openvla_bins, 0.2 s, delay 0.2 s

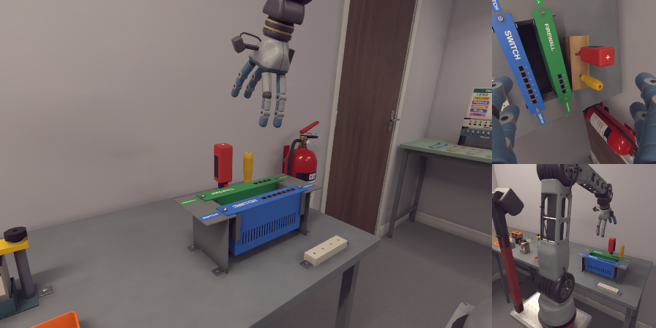R 21 -135 620, -27 81 53, -42 -59 69, 126, tips 18 -74 146, 18 74 147, -18 74 146, -18 -74 147. Base. Camera 377, 3 -96 -27

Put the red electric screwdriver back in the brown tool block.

done
